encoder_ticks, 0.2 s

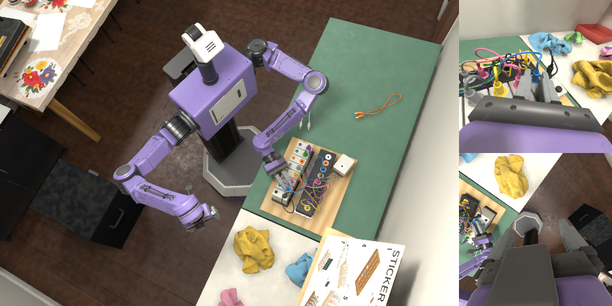R joints 154 66 52 91 -8 -146 101, 441 -419 1209, 0 0 -100, -36 -93 0, 94. L joints 92 13 63 114 -20 93 84, 512 -68 942, 90 -26 -35, -28 -96 0, 21. Torso joints 750. Base. Camera 836 -377 2490, -37 15 -92, 70 70 -17
3805,2804,2636,3084,1959,384,3194,94,3090,2200,2766,3339,1816,3108,3009,21,750,0,0,2048

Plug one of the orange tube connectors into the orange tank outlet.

3805,2805,2636,3085,1959,384,3195,94,3104,2204,2763,3373,1810,3138,3004,21,750,0,0,2048
